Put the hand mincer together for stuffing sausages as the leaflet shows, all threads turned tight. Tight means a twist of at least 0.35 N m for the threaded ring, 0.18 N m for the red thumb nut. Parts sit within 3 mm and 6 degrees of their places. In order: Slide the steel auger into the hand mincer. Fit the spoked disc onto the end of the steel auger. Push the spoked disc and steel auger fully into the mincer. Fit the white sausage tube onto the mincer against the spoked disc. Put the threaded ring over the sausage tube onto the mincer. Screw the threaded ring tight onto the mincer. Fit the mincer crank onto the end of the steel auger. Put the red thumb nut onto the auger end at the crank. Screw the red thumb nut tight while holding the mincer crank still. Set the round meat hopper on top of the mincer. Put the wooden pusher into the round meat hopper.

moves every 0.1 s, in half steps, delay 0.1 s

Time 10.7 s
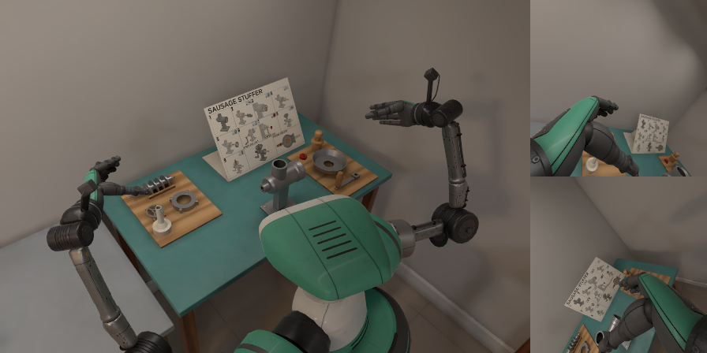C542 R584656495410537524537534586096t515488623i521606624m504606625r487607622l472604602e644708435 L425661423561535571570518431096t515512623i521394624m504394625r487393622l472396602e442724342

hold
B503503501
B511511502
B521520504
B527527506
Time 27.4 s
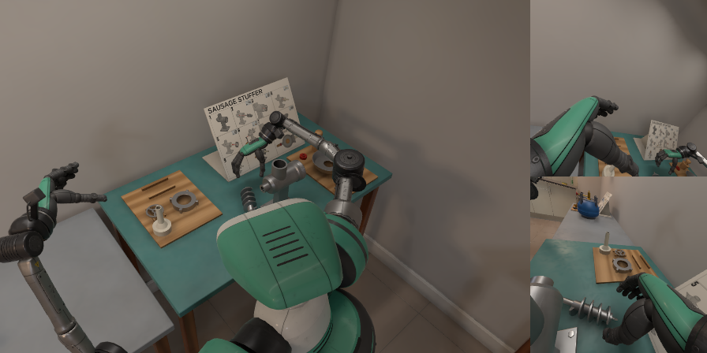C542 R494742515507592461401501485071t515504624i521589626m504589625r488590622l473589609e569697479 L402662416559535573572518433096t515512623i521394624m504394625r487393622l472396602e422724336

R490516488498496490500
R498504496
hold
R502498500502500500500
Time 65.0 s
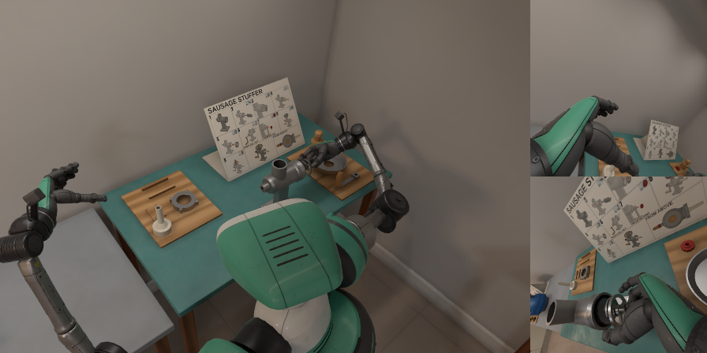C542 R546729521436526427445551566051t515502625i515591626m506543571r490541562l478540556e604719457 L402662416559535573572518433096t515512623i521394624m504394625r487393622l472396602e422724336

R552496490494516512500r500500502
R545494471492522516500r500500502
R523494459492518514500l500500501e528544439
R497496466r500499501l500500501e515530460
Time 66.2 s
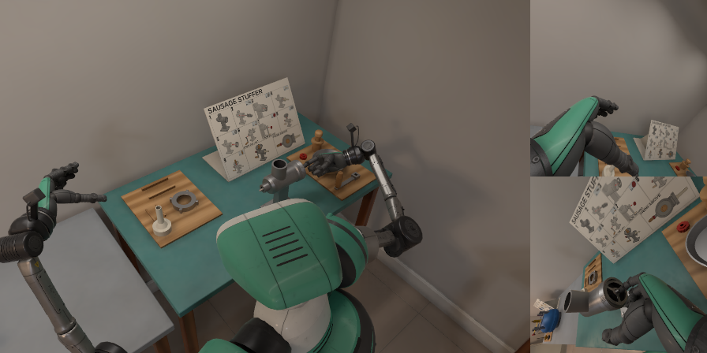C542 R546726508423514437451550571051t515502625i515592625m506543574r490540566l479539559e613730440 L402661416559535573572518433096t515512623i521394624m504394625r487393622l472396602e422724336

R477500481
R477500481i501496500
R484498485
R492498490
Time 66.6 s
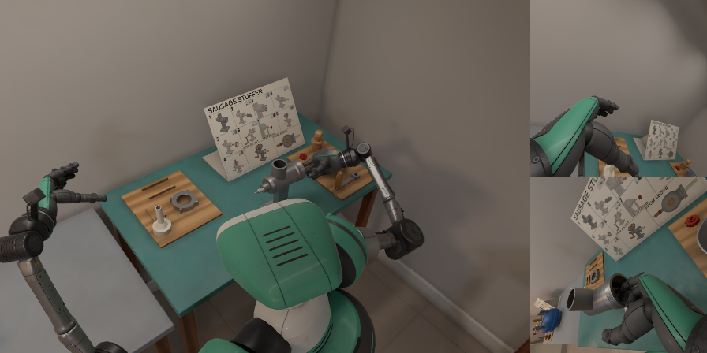C542 R543726505423514438451550572051t515502625i515592625m506543574r490540566l479539559e614731438 L403661417559535573572518433096t515512623i521394624m504394625r487393622l472396602e422724336

R502496502
R523490517
R541486533e489492528
R549486538
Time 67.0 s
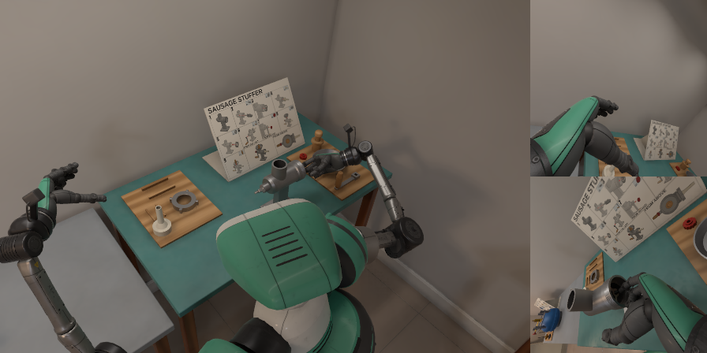C542 R547725509424514437450550571049t515502625i516589625m506543574r490540566l479539559e612730441 L402662416559535573572518433096t515512623i521394624m504394625r487393622l472396602e422724336

R539490529i500501500
R518496513i499503500
hold
hold
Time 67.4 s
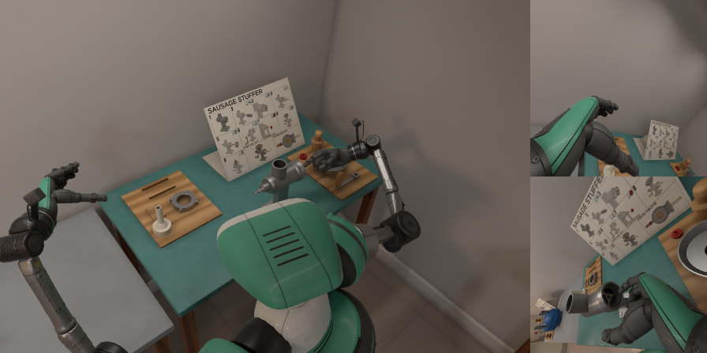C542 R552724513424514437450550571050t515502625i515591626m506543574r490540566l479539559e612728444 L402662416559535573572518433096t515512623i521394624m504394625r487393622l472396602e422724336

hold
Ri500501500m500500501
Rt500497500i502505500m499501512
Rt500492500i505510500m498514535
Rt500488499i506512499m499537546
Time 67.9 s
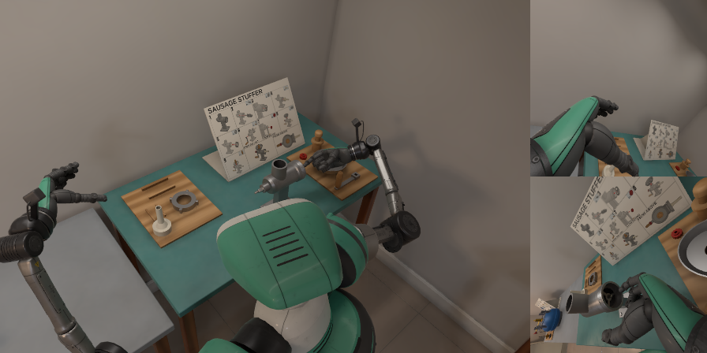C542 R552724513424514437450550571057t515498625i517597626m505544590r490540566l479539559e612728444 L402661416559535573572518433096t515512623i521394624m504394625r487393622l472396602e422724336

Rt500489498i507509498m501557536
Rm502542517
Rm501527502
Rm500512499
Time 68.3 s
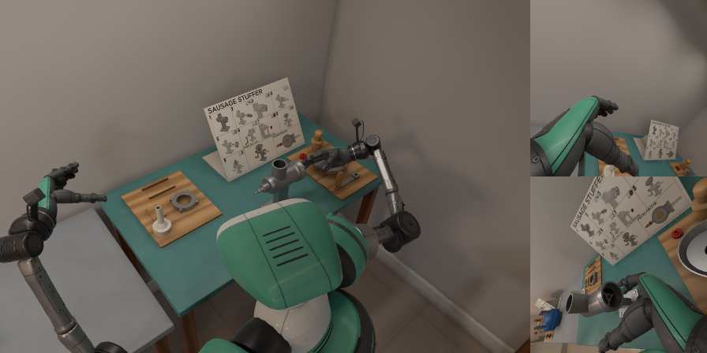C542 R552724513424514437450550571096t515488623i524605624m506599626r490540566l479539559e612728444 L402661416559535573572518433096t515512623i521394624m504394625r487393622l472396602e422724336

hold
hold
R490474512504504496500t500510502i500490502m500494500
R477446527506510490500t500516502i500484502m500488500
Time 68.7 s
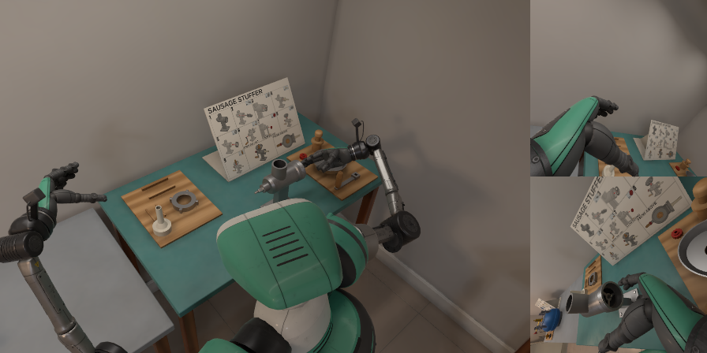C542 R551722514423515438452549572096t515490623i524603624m506605625r490540566l479539559e611727445 L402661416559535573572518433096t515512623i521394624m504394625r487393622l472396602e422724336

R455430529508514484500t500516501i500485501m500488500
R439424528511518480500t500511500i500489500m500488500
R420432516513518476500t500509500i500489500m500488500e489464530
R406444503513516476500t500512500i500488500m500488500e485470530
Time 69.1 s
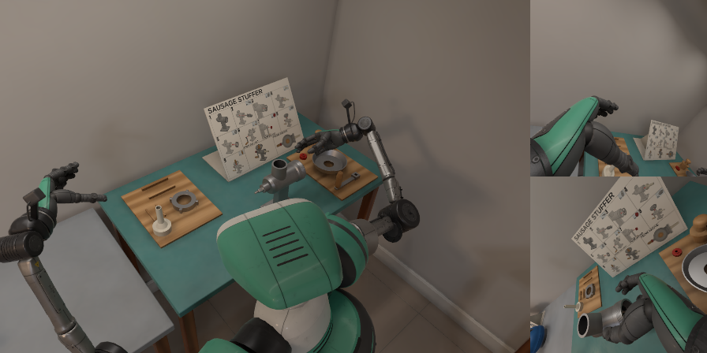C542 R538707520420532449468550581065t515507625i524585626m506588625r490540566l479539559e610719451 L402661416559535573572518433096t515512623i521394624m504394625r487393622l472396602e422724336

R398458489511512476500i500495500m500488500e481470533
R395470481511510476500t500503500i500496500m500495500e477470535
R395480475511510478500t500502500i500498500m500496500
R395488471511508478500i500497500m500499500
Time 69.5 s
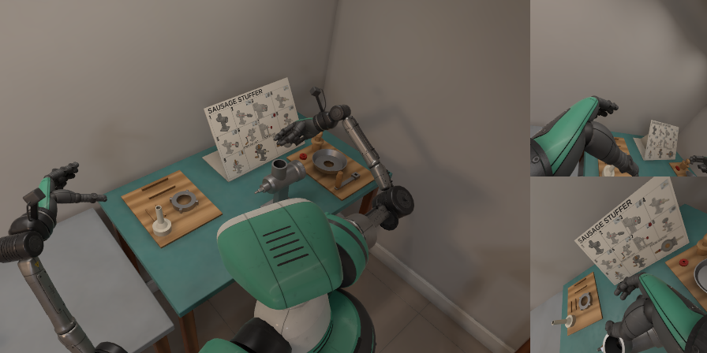C542 R516701516424550460484546587048t515515625i524577626m506578625r490540566l479539559e605712459 L402662416559535573572518433096t515512623i521394624m504394625r487393622l472396602e422724336

R395492467511506478500t500507499i499495499m500496499r500500498l500501499
R395496465511506478500t500501500i500499500m500499500r500500501l500500501
R395498463511506478500i500501500r500500501l500500501
R395502463511506478500t500498500
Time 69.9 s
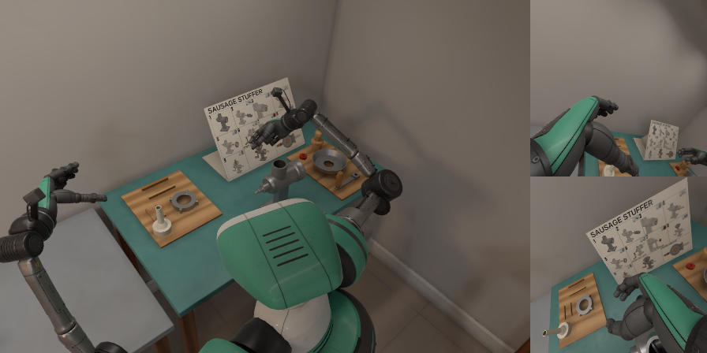C542 R493701509432566468496540592043t515518625i524575625m506576625r490540566l478539560e594703468 L402661416559535573572518433096t515512623i521394624m504394625r487393622l472396602e422724336

R397506461511506476500
R397510457511506476500
R399516455511506478500e403460533
R401522455511504478500e399458523
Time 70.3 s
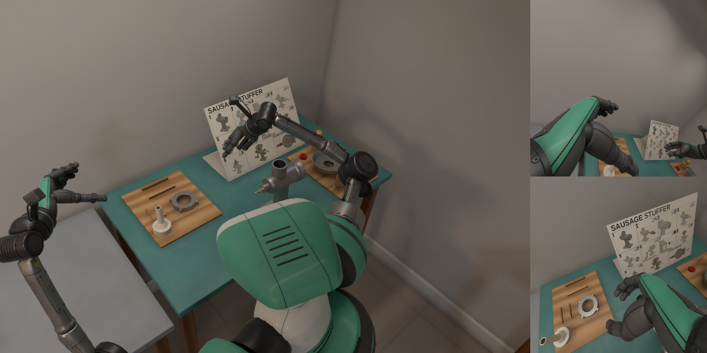C542 R471704500444580477507532595044t515517624i524576625m506576625r490540566l478539560e574695478 L402662416559535573572518433096t515512623i521394624m504394625r487393622l472396602e422724335

R404526453513502476500
R406532451513502476500
R408536449513502476500
R414544447513502476500e386476492
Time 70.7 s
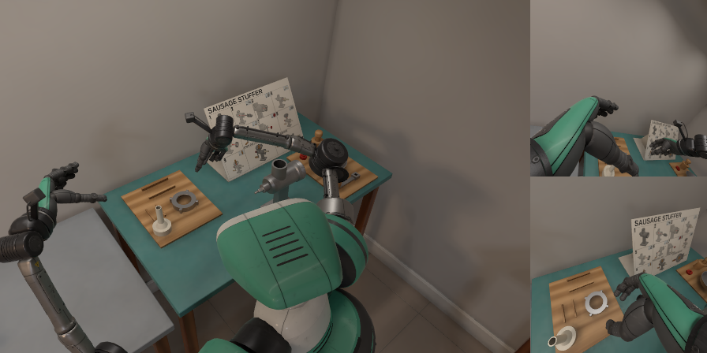C542 R451712490460590486513521597044t515517624i524576625m506576625r490540566l478539560e549688480 L402662416559535573572518433096t515512623i521394624m504394625r487393622l472396602e422724336

R418548445513502478500e385476480
R418550445513502478500
R418552445513500476500
R422550446511500476500
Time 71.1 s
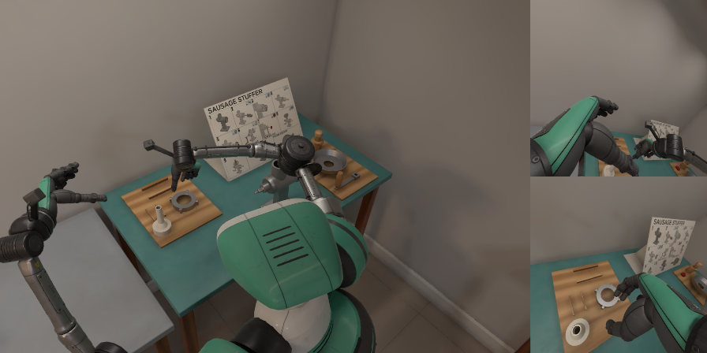C542 R434723478477597496517508598044t515517624i524576625m506576625r490540566l478539560e524685473 L402662416559535573572518433096t515512623i521394624m504394625r487393622l472396602e422724336

R437542454509500482500
R453530465508500488500
R475516483506500494500
hold
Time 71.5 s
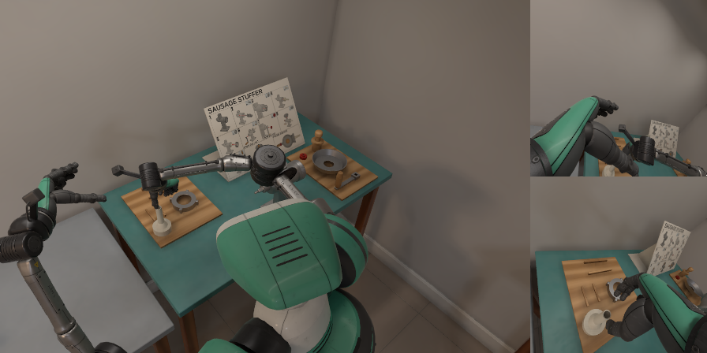C542 R423730471488599502518500598044t515517624i524576625m506576625r490540566l478539560e509686465 L402662416559535573572518433096t515512623i521394624m504394625r487393622l472396602e422724336

hold
hold
hold
hold
hold
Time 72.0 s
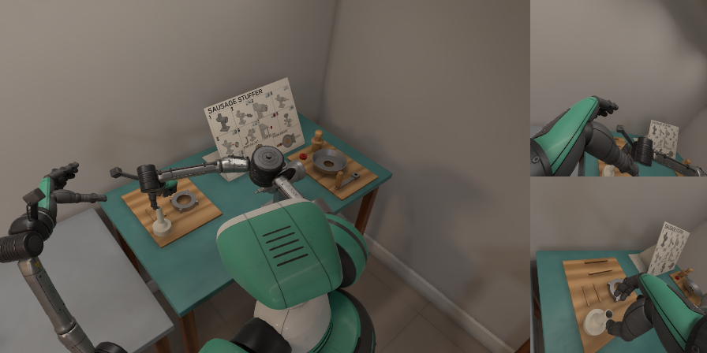C542 R423730471487599502518500598044t515517624i524576625m506576625r490540566l478539560e509686465 L402662416559535573572518433096t515512623i521394624m504394625r487393622l472396602e422724336

hold
R496514494
R494530490500502502500e494504496
R494544490
R496548492500502502500
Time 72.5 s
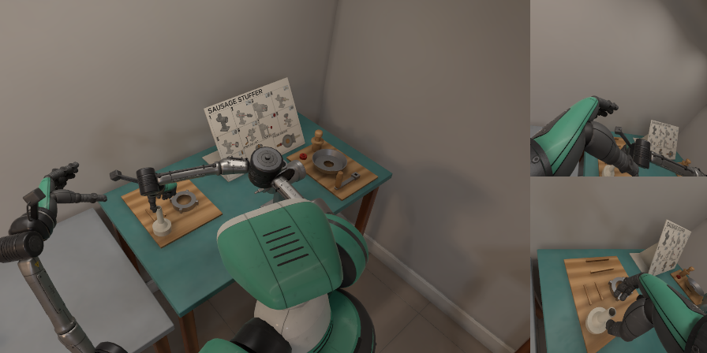C542 R422735470486599502519500598044t515517624i524576625m506576625r490540566l478539560e508688465 L402662416559535573572518433096t515512623i521394624m504394625r487393622l472396602e422724336

R500554496
R502554500
R502544500
R500532500
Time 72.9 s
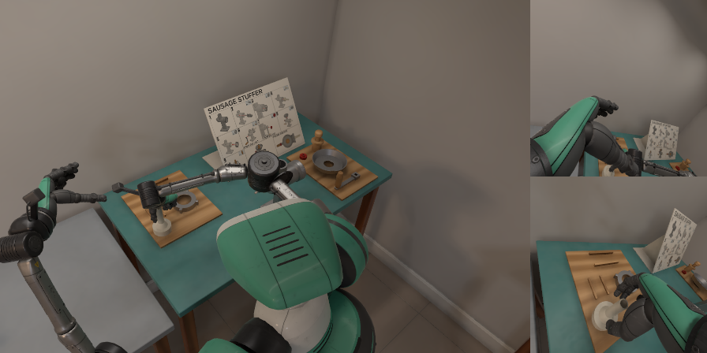C542 R422746469486599502519501598044t515517624i524576625m506576625r490540566l478539560e507693465 L402662416559535573572518433096t515512623i521394624m504394625r487393622l472396602e422724336

R500516500
hold
hold
hold
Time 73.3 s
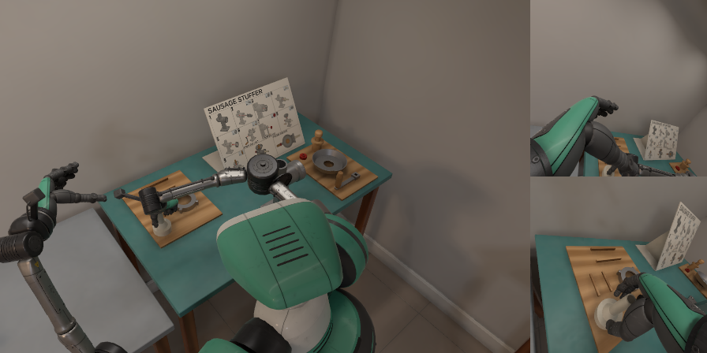C542 R422749469486599502519501598044t515517624i524576625m506576625r490540566l478539560e507694465 L402661416559535573572518433096t515512623i521394624m504394625r487393622l472396602e422724336

hold
Rt500503500i500497500m500497500
Rt500505500i500495500m500495500
Rt500505500i500495500
Rt500505500i500495500m500495500
Rt500504500i500495500m500495500
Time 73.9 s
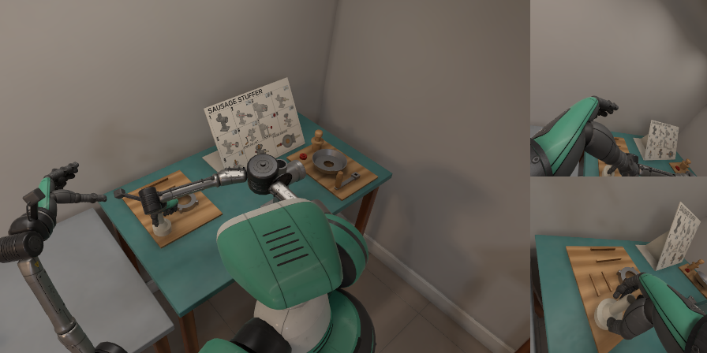C542 R422749469486599502519501598033t515523624i524571625m506571625r490540566l478539560e507694465 L402662416559535573572518433096t515512623i521394624m504394625r487393622l472396602e422724336

Rt500504500i500495500m500495500
Rt500504500i500495500m500495500
Rt500504500i500495500m500495500
Rt500504500i500495500m500495500
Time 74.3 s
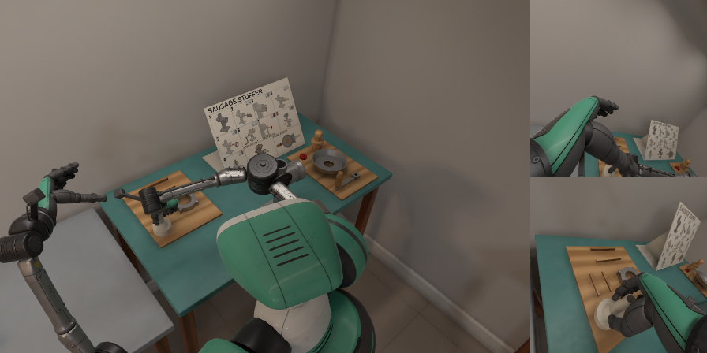C542 R422749469486599502519501598022t515527624i524564625m506565625r490540566l478539560e507694465 L402662416559535573572518433096t515512623i521394624m504394625r487393622l472396602e422724336

Rt500505500i500495500m500495500
Rt500505500i500495500m500495500
Rt499500500i500495500m501500500
Ri500494500
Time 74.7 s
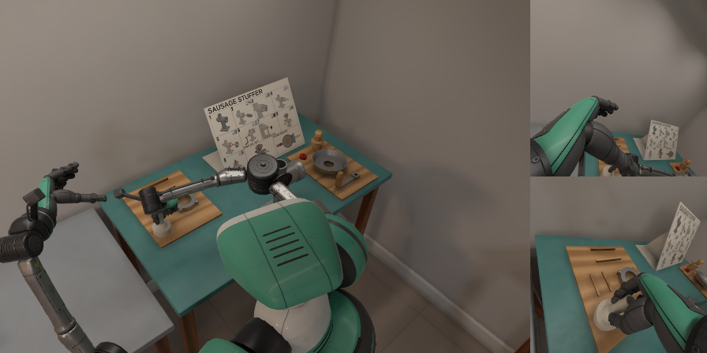C542 R422749469486599502519501598016t515530625i524559626m506561626r490540566l478539560e507694465 L402661416559535573572518433096t515512623i521394624m504394625r487393622l472396602e422724336

Rt500507498i499497499m500496498
Rt502520494i498494497m499490496r500500497l501501498
Rt502522493i498494496m499490496
Rt502523492i498491496m499489495r500500497l501500497
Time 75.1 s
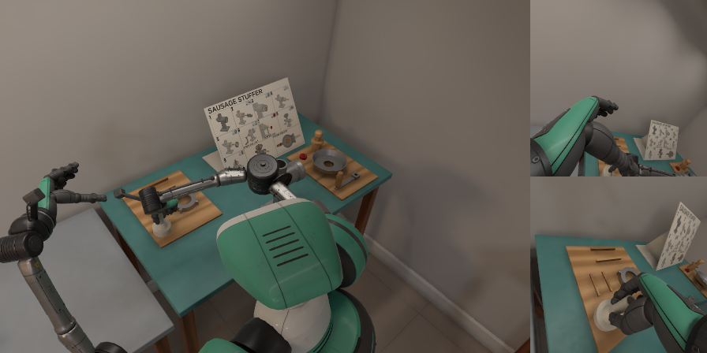C542 R422749469486599502519501598013t515532624i523557625m506561625r490540564l479540558e507694465 L402662416559535573572518433096t515512623i521394624m504394625r487393622l472396602e422724336

Rt502523492i498490496m500488495r500500497l501500497
Rr500500497
Ri499491497r500500497l500500498
Rr500500497l500500498
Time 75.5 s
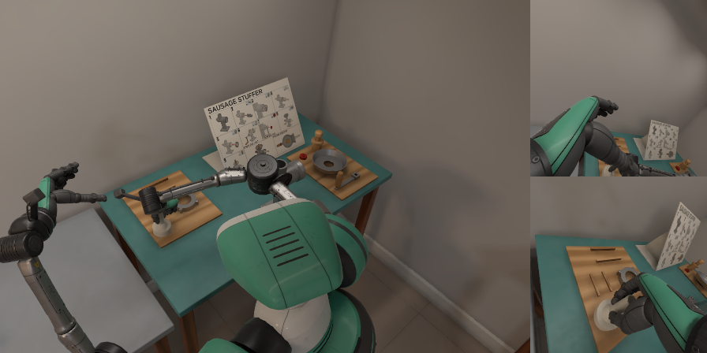C542 R422749469486599502519501598012t516532624i523557625m507561625r490540561l479540555e507694465 L402662416559535573572518433096t515512623i521394624m504394625r487393622l472396602e422724336

R500496500
R502478500t500522492r500501497l500501498
R506454504498502502500
R524436515496504508500e535468519
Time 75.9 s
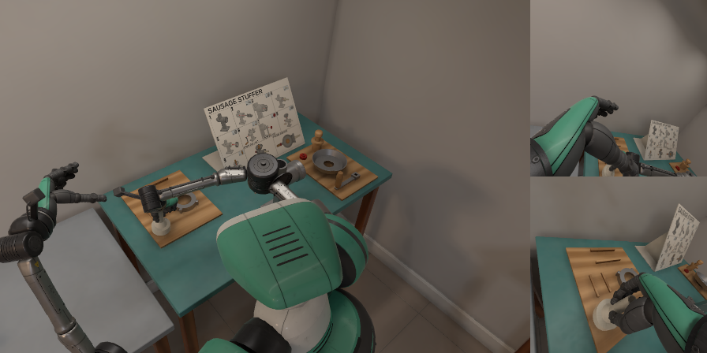C542 R423745469485599502520501598011t516533624i524556625m507561626r490541558l479540553e508693466 L402662416559535573572518433096t515512623i521394624m504394625r487393622l472396602e422724336

R543430529492506516500t500521492m499487494r500501499l500501498
R563434542489510522500t501524490i497490496m499485493
R578440550487512526500t501527489i497489495m499484492r500501499
R584444553487512528500t502529488i497487495m499482492r499501499
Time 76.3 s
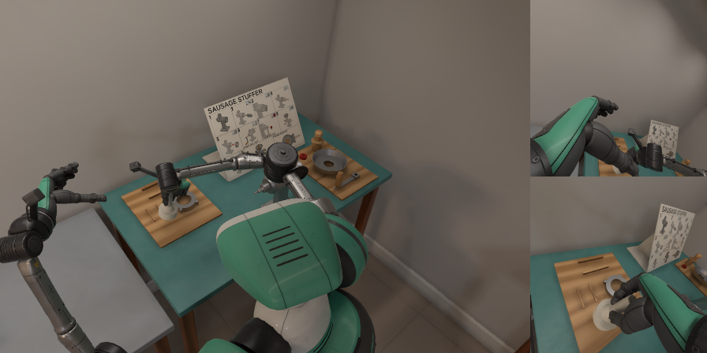C542 R434730478470595496525512596011t516533624i523556625m507561626r490542557l478541551e526688475 L402662416559535573572518433096t515512623i521394624m504394625r487393622l472396602e422724336

R584444553487512526500r499501499e619500532
R584444553485514526500
R584448553485514528500t502530487i498488495m497483491
R586450555485512528500
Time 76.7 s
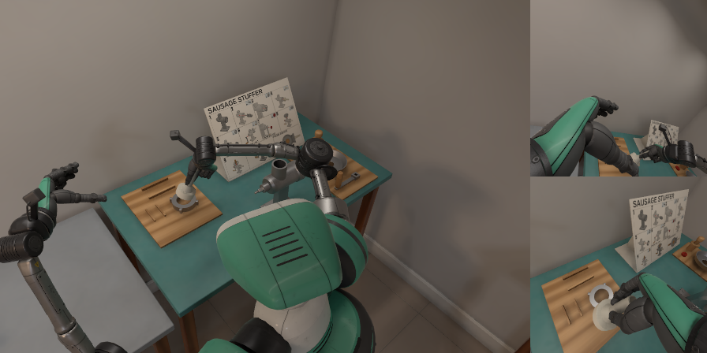C542 R450720488452587491530526592011t516533624i524555625m508561626r490542556l478541551e545689480 L402662416559535573572518433096t515512623i521394624m504394625r487393622l472396602e422724336

R588452553487510528500
R590456551487510526500
R592460551485510526500
R594466553487508526500
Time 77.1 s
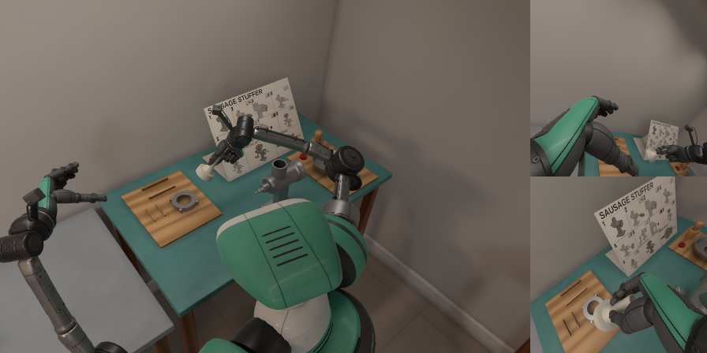C542 R471708501432572486529544585009t516534624i525554624m505561626r490543556l478541551e575696478 L402661416559535573572518433096t515512623i521394624m504394625r487393622l472396602e422724336

R596472551487506526500
R598476551487506526500t501528488i497490496m500481491r500501500
R598480549487504526500
R600486549487504524500
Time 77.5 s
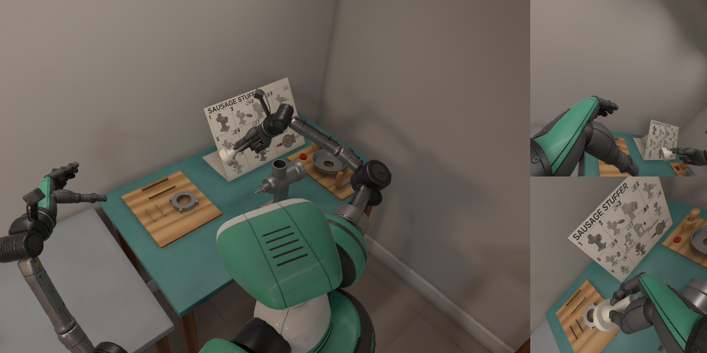C542 R491702512418555483522557579009t516534624i524554624m506561626r490543556l478541551e593703469 L402661416559535573572518433096t515512623i521394624m504394625r487393622l472396602e422724336

R601492547489502524500e555534456 Le500498500
R601494545489500524500e545536459
R601498545489500522500t500525490i497492496m499483491e537532463
R603504545489500522500t499519493i498495498m500485493l500501500e529526467
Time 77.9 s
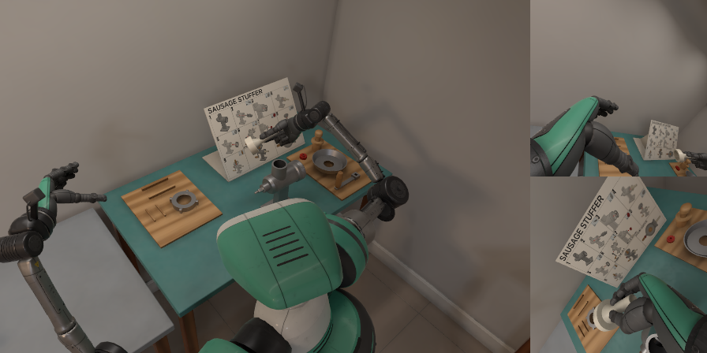C542 R513700522410538479512567573009t516534624i524554625m505561626r490543556l478541551e604710460 L402661416559535573572518433096t515512623i521394624m504394625r487393622l472396602e422724336

R603506543489500522500e521524473
R603508541487498522500
R603512539487496522500t499520493
R603520537487496524500
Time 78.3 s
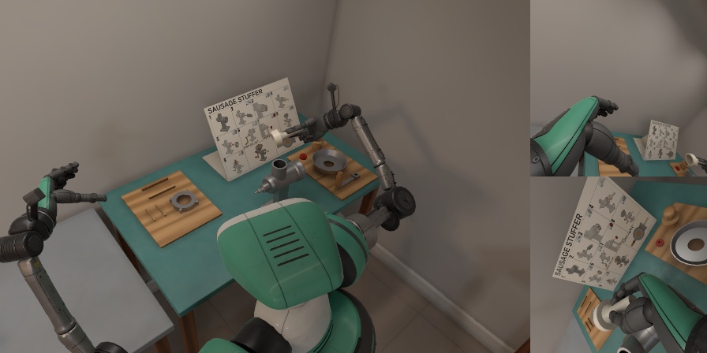C542 R535701532405520475498575566010t516533624i524555625m507561626r490543556l478542551e607714455 L402661416559535573572518433096t515512623i521394624m504394625r487393622l472396602e422724335

R597530531485492524500
R585550515481486521500
R566570498479480517500e487508516
R533586479480474511500
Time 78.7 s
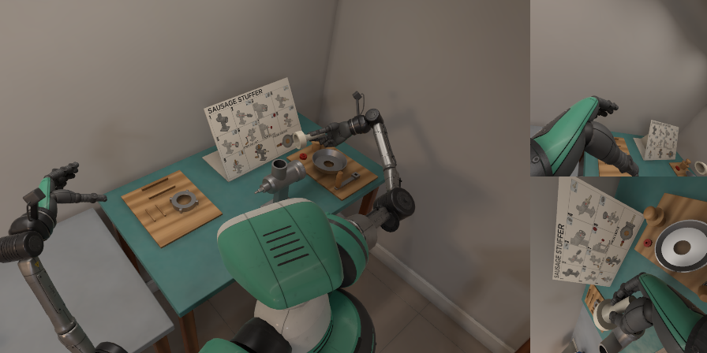C542 R554711535407500464479582553010t515533624i524554624m507561626r490543556l478542551e606715456 L402661416559535573572518433096t515512623i521394624m504394625r487393622l472396602e422724335

R507592466482472507500t501524491i498494497m498484492
R497578464486476502500t501527489i498492497m498483491
R497558472490482500500t502530487i498491496m498481490
R498530484
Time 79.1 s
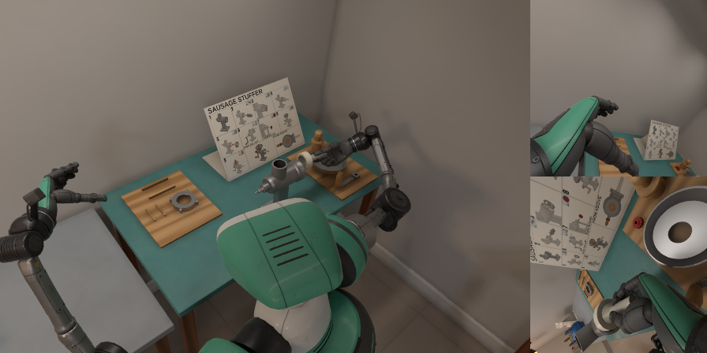C542 R555727529414492450469586541010t515533624i524554624m506561626r490543556l478542551e605717457 L402662416559535573572518433096t515512623i521394624m504394625r487393622l472396602e422724336

R500510494498498498500t500521492i498495498m501484492
Rt499517494
Rt498516494i498497499m502482491
Rm499482491
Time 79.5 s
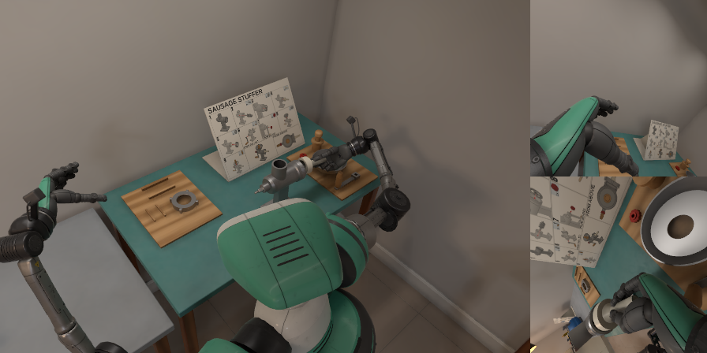C542 R555729527415492448468587538008t514534624i523552624m507563626r490543556l478542551e605717457 L402661416559535573572518433096t515512623i521394624m504394625r487393622l472396602e422724336

hold
R500498500
hold
hold
R492496498504492494500
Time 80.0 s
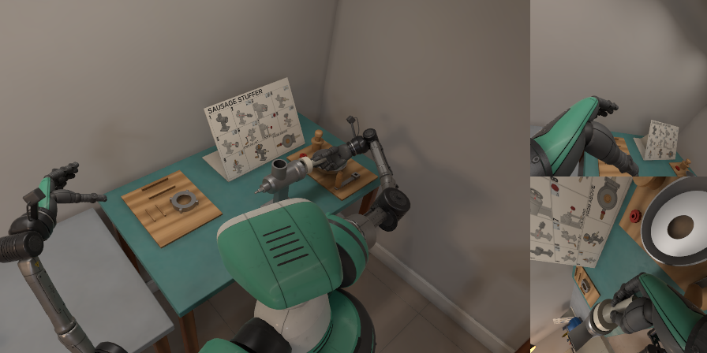C542 R555729527415492448468587538008t514535624i523552624m505563626r490543556l478542551e605717457 L402662416559535573572518433096t515512623i521394624m504394625r487393622l472396602e422724336

R484492496506486490500
R476490493506486488500t501518494i500499500m500481491
R474492487506488490500
R475496483
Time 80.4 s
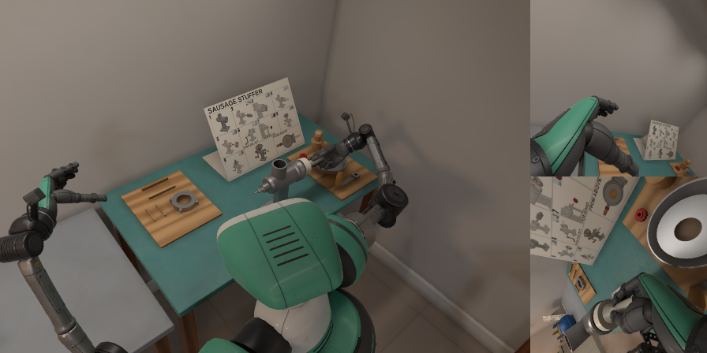C542 R551728526420501440471587539009t514534624i523553624m506563626r490543556l478542551e603715460 L402662416559535573572518433096t515512623i521394624m504394625r487393622l472396602e422724336

R477498483502498498500
R482498485
R488500488
R494500492t502522492i499497499m499480490
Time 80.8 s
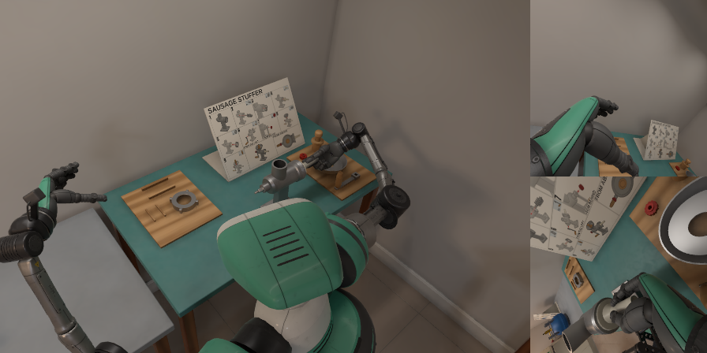C542 R546728522421503439472587540009t514534624i523553624m506563626r490543556l478542551e605716457 L402661416559535573572518433096t515512623i521394624m504394625r487393622l472396602e422724336

Rt502525490i499496498m499479489
Rt503527488i498494497m498477488
Ri498495498
Ri499496498m495479489
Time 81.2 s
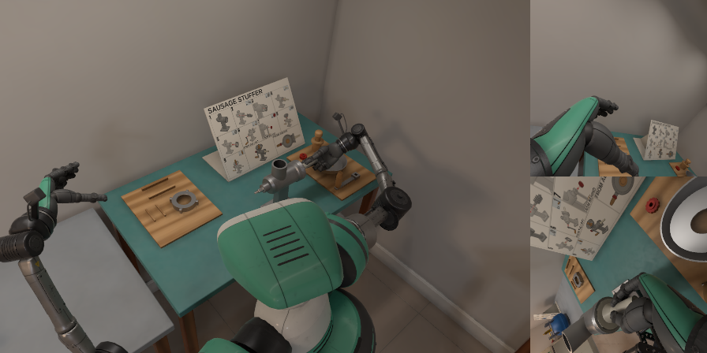C542 R546728522421503439472587540008t513534624i523552624m511563626r490543556l478542551e605716457 L402661416559535573572518433096t515512623i521394624m504394625r487393622l472396602e422724336

Rt507527488i500498499m493478488
hold
Rt506526489i500501500m493476487
hold
